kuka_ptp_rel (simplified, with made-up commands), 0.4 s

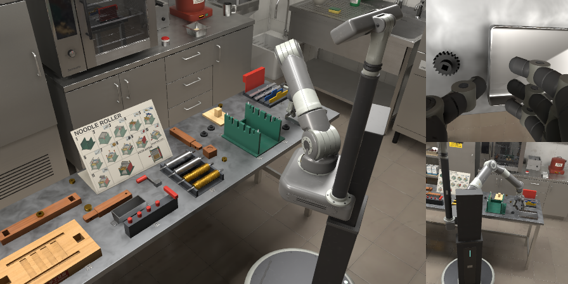R joints 41 51 -35 88 15 49 14, 304 -606 934, -7 -18 -98, -33 -92 19, 26, tips 0 -26 176, 30 23 178, 0 23 178, -30 23 178. Torso joints 816. Base. Camera -121 1308 2115, 35 -73 -59, -90 -44 1

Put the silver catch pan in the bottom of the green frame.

PTP_REL {A1 1.01, A2 3.16, A3 1.80, A4 0.01, A5 2.64, A6 -3.89, A7 0.48}
GRIP(26.4)
